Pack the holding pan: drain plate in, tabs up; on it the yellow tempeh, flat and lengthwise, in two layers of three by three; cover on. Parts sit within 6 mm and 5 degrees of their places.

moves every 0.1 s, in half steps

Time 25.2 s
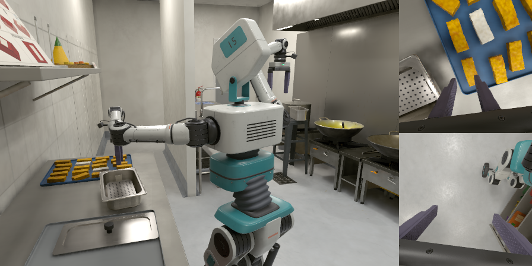C514 R616539634500600500418500443128e566496585 L398625583500600500487500599041e425568514

L494504523500468502500
L495504518500476502500
L499502510500486500500
hold
L500500500
hold
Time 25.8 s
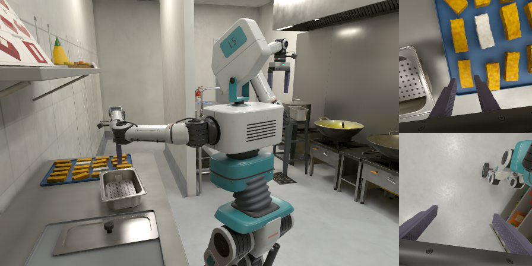C514 R616539634500600500418500443128e565496585 L397625587500600500472500596041e426568518

L500504500
L498526500500502500500
L498548500500504500500
L498554500
L500546500
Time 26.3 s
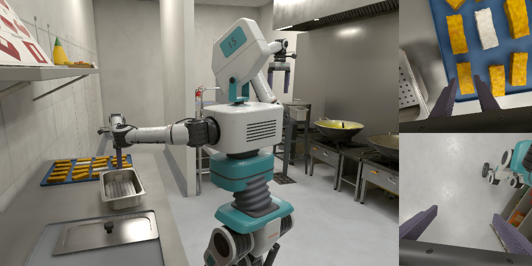C514 R616539634500600500418500443128e566496585 L397635587500600500474500596041e426571518

L500530500
L500518500
hold
hold
L500500500500500500497
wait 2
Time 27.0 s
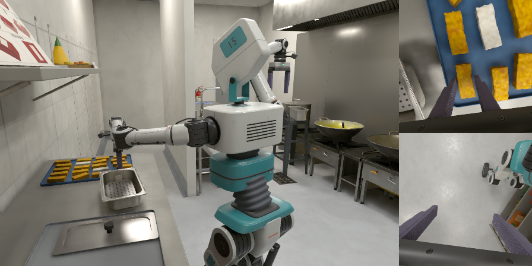C514 R616539634500600500418500443128e566496585 L397638587500600500474500596041e426573518

hold
hold
L500500500500500500497
hold
L500500500500500500497
hold
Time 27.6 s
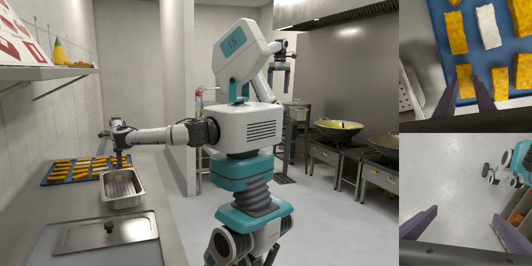C514 R616539634500600500418500443128e566496585 L397638587500600500474500596034e426573518

hold
L500500500500500500497
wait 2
L500458500
L502420496
L504416476500506500500
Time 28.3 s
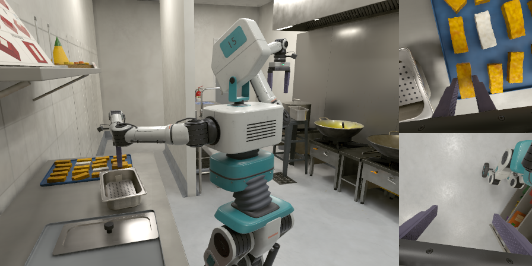C514 R616539634500600500418500443128e565496585 L397627586500600500474500597033e426570518

L507440455500512500500
L507466453500524500500
L507484461500534500500
L507494461500538500500
L509498455500538498500
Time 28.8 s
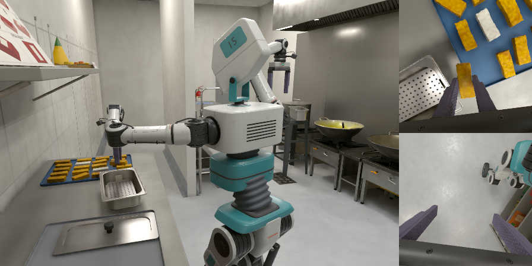C514 R616539634500600500418500443128e566496585 L399620574499600500502500600033e423567505

L508498447500538498500
L510498443500538500500
L510500443498538500500
L510502443498538498500
L510500441500538498500
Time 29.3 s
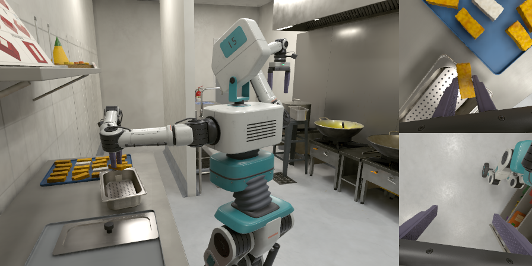C514 R616539634500600500418500443128e566496585 L402620558500600500537500593033e423567490

L510500441500538500500
L512500441500538500500
L510500443500538498500
L510500443498538498500
L510500443498538500500
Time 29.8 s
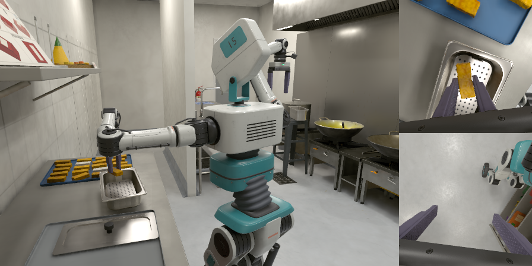C514 R616539634500600500418500443128e566496585 L404620542500600500568500573033e427566474

L510498441500538500500
L510498441500538500500
L510500443500538498500
L510500443500536498500
L508500449500532500500
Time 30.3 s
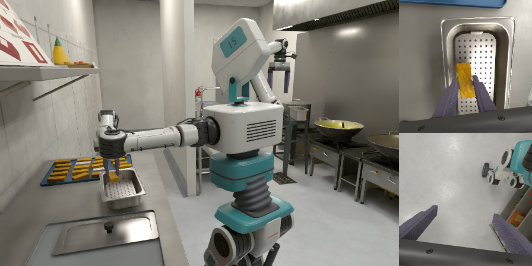C514 R616539634500600500418500443128e566496585 L407620527500600500589500545033e434563459

L507500461500526500500
L504500478498514498500
hold
hold
L500500500500500500500
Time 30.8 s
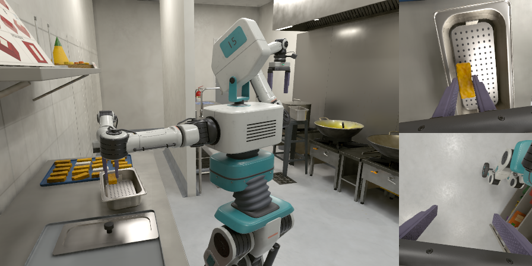C514 R616539634500600500418500443128e566496585 L408620523501600500593500537033e436562454

hold
L500504500
L500532500
L502562500
L502566500
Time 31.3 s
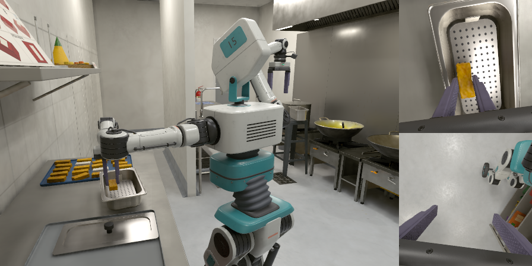C514 R616539634500600500418500443128e566496585 L408629522501600500593500537033e437562454

L500554500
L500534500
L500518500500500502504
hold
hold
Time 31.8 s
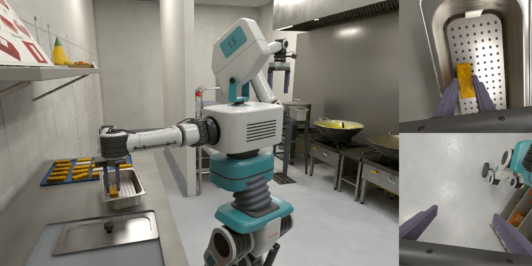C514 R616539634500600500418500443128e566496585 L408636522500600500593500537035e437563454

hold
hold
hold
L500458500
L504418494
L510410473500506500500
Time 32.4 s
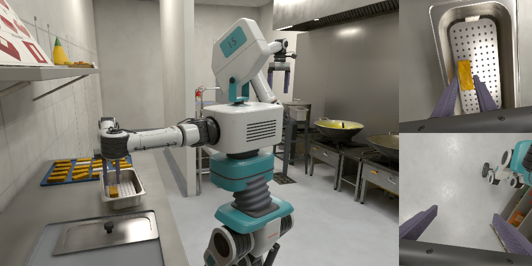C514 R616539634500600500418500443128e565496585 L408624521499600500593501536037e437562453

L517424453500512498500e525494464
L523450432500522498500e542494449
L528474416500532500500e560492438
L530490412498534500500
L528498418498528498500
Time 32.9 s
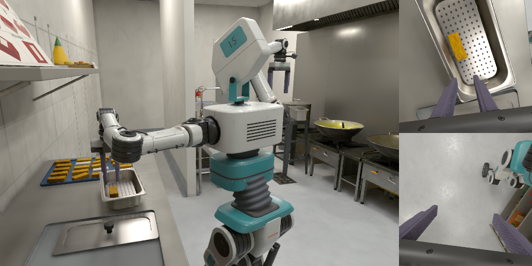C514 R617539634500600500418500443128e565496585 L415615501499600500599501512037e451560438

L519502451500516498500
hold
L500500500
L498500500498500500500
hold
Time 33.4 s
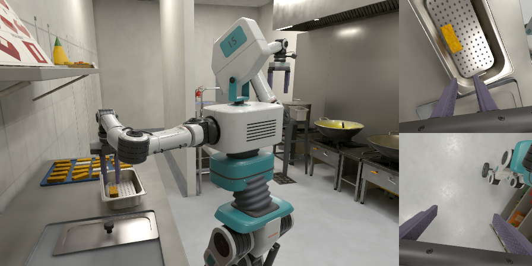C514 R616539634500600500418500443128e565496585 L416615497500600500600500508037e456559434

hold
B502500495
B507500486
B512500475
L498500504 B517499465
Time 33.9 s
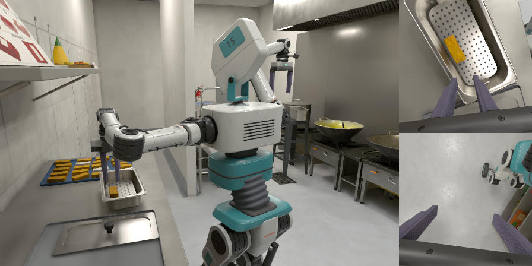C514 R620539634500600500415500447128e566496587 L413615507500600500600500502037e451559440

B522499456
R502500500 B526499447
L500500502 B529499440
L500500502 B532498434
R502502500 B534498429
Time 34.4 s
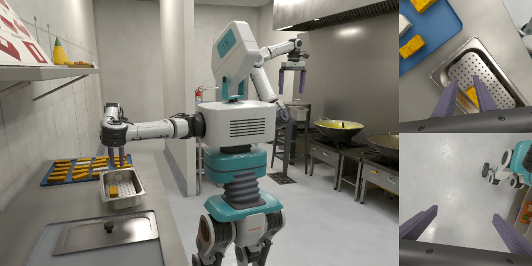C514 R636539631500600500405500467128e573496596 L406615553500600500598500480037e429559477

B536497424
L500500502500502500500 B537497422
B538497421
L502500500500500500500 B538497421
B537497422
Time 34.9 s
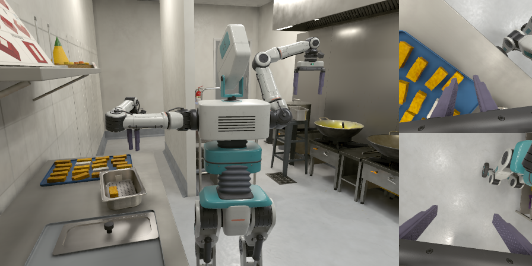C514 R656539621500600500400500497128e585496606 L413615616500600500588500452037e413559536

B536498425
B534498430
B531498436
B528498442
B524499449
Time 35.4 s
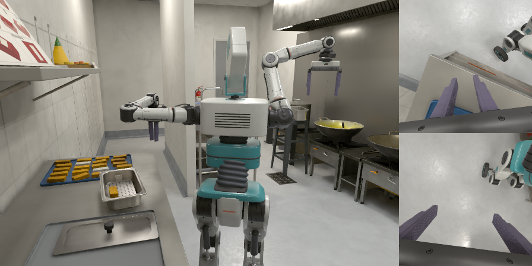C514 R669539609500600500402500522128e597496612 L433615664500600499573500431037e413559588

R500500500 B520499458
L498500498 B515500468
B511500477
R498498500 L498500498 B506500487
L498500498 B503500498
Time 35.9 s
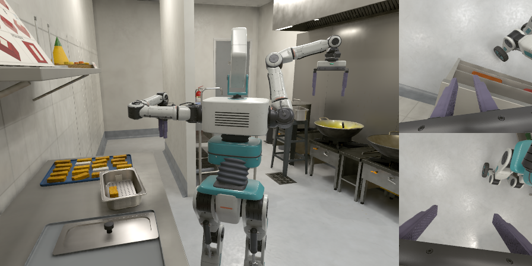C514 R673539604500600500405500531128e603496614 L443615680500600500566500425037e417559610

B503500507
B506500513
B511500520
B516500527
R500500504 L500500500 B520501534
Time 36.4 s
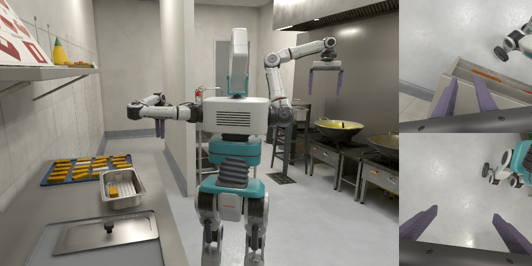C514 R673539618500600500403500524128e602496622 L438615677500600500571500430037e417559606

L498500498500498500500 B523501541
B526501548
B529501553
R500500502 B532502558
B535502563
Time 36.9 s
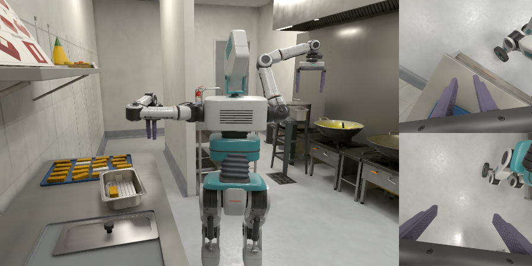C514 R667539658500600500400500504128e597496646 L424615668500600500584500446037e418559596

R498500502 B537502568
B539503572
B541503575
B543503578
B544503580
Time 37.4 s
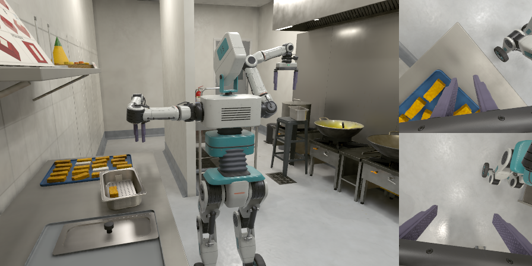C514 R648539705500600500402500479128e582496679 L410615654500600500595500469037e423559581

L500500498 B545504582
R498500500 B546504583
B546503583
B545503583
B544504582
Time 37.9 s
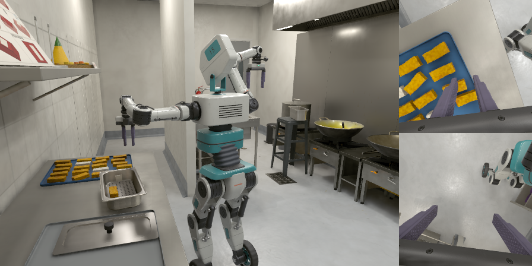C514 R608540755500600500414500449128e554496709 L399615632500600500600500500037e434559567

B544504580
B543503578
B541502575
L500500500 B539502572
B537503568
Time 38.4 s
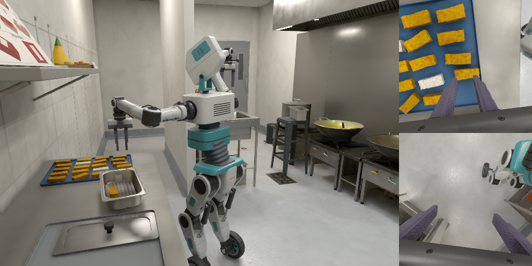C514 R555539790500600500434500425128e520496728 L395615607500600500595500532037e448559557

B535502563
B532502558
R504500500 B529501553
L500500500 B526501547
B522501540
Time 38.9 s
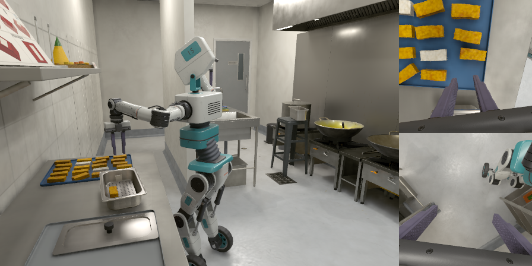C514 R515539803500600500451500413128e493496735 L396615591500600500586500551037e459559553

L500500502 B518501534
B515500527
B511500520
R502500500 B507500513
R504500500 L498500500
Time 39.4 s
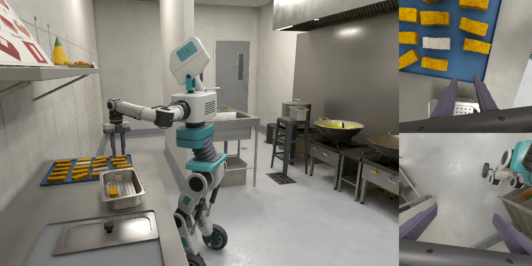C514 R499539805500600500458500409128e481496737 L397615585500600500582500558037e464559551

L500500500
hold
R500500500
hold
hold
hold
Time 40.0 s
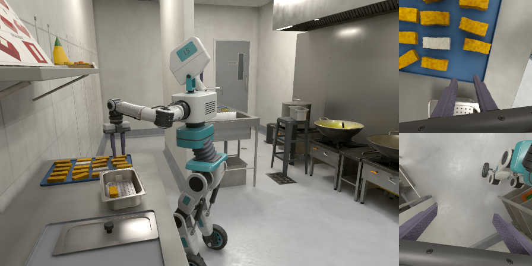C514 R500539805500600500458500409128e481496737 L397615585500600500582500557037e463559551

L492502499500490500504
L484506497500480500500
L478508496500472500500
L473510494500466500500
L471510492500464500500
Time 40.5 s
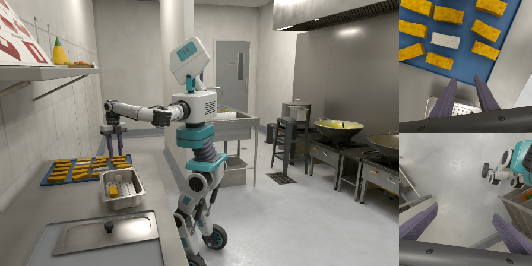C514 R500539805500600500458500409128e481496737 L393617584500600500569500573041e460558552

L471510494500466500500
L471510494500466502500
L471510494500464502500
L471510492500464500500
L471510494500464500500
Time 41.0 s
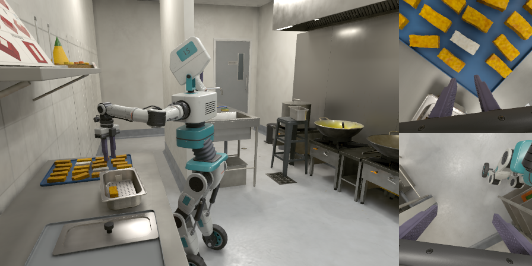C514 R500539805500600500458500409128e481496737 L385619582500600500540500591041e454559553

L471510494500464500500
L471510494498466500500
L471510492498466500500
L471510494500466502500
L471510494500464502500
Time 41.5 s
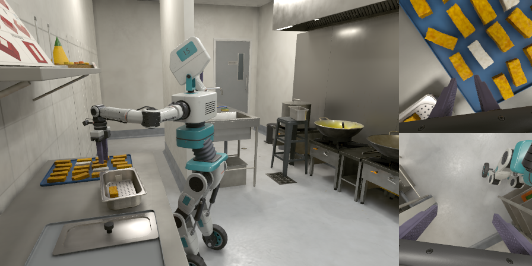C514 R500539805500600500458500409128e481496737 L377622581500600500508500600041e447559554

L471510494500464500500
L471508494500466500500
L471508494500466500500
L475508494500470502500
L482506495498478502500
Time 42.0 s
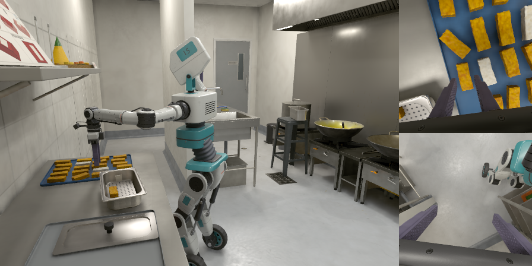C514 R500539805500600500458500409128e481496737 L370624579500600500478500598041e441561556

L490504499498488500500
hold
hold
hold
L516504501
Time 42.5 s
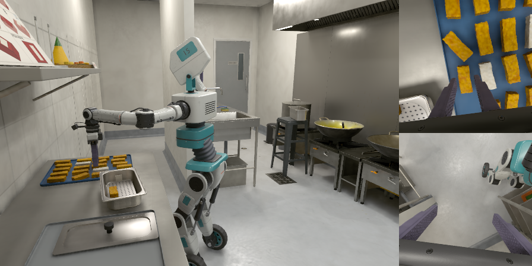C514 R500539805500600500458500409128e481496737 L369625579500600500471500596041e440561557

L528510502
L522526500
L508542499
L500548500e498508498
L500546500
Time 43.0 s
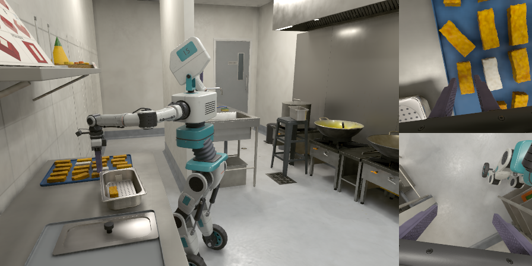C514 R500539805500600500458500409128e481496737 L372635579500600500471500596041e443561556

L500530500
L500516500
L500506500
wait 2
L500500500500500500497
hold
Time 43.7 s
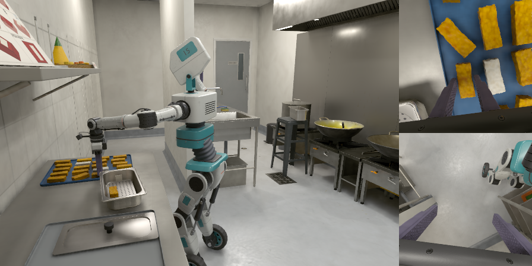C514 R500539805500600500458500409128e481496737 L372638579500600500471500596041e443561556

hold
hold
L500500500500500500497
hold
L500500500500500500497
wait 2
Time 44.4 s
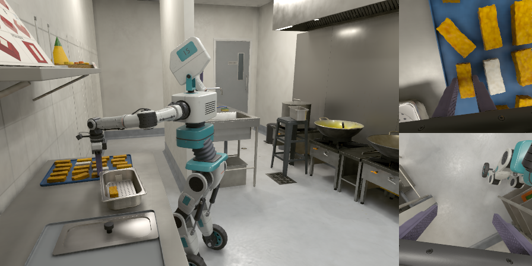C514 R500539805500600500458500409128e481496737 L372638579500600500471500596033e443561556

hold
L500462500
L504424498
L519418485500504500500
L532436470500510500500
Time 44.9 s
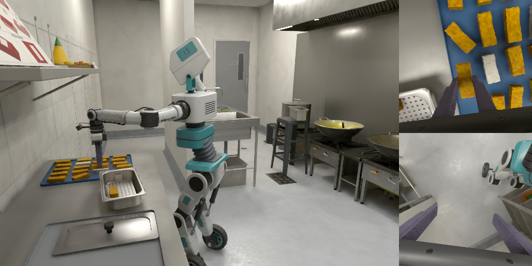C514 R500539805500600500458500409128e481496737 L375624577500600500473500596033e446560555

L532462468500520500500
L526484474500530500500
L526494474500536500500
L532496470500536498500e534498494
L540498465500536498500e542500493
